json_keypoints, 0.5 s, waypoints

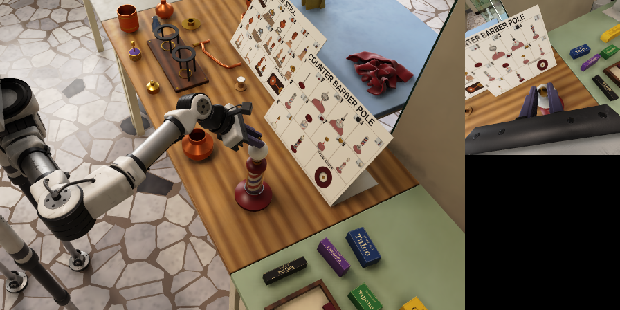R 814 -195 286, 72 -13 -68, -19 -98 0, 19. Base. Camera 480 -841 1180, 22 56 -80, 94 -35 2
{"arm": {"points": [727.4, -178.5, 367.9, 817.3, -175.2, 286.0, 810.0, -213.9, 285.9]}, "base": [0.0, 0.0, 0.000]}

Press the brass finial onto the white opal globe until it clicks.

{"arm": {"points": [717.6, -176.6, 375.4, 808.5, -167.0, 293.5, 798.9, -218.0, 293.3]}, "base": [0.0, -0.1, 0.000]}
